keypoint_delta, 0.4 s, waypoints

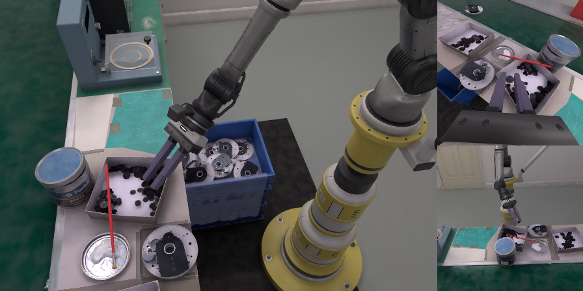R -127 616 404, -59 61 -53, -67 0 74, 17. Camera 1474, 1 78 63, 100 -2 0

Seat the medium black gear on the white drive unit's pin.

R509521429511505498519505482
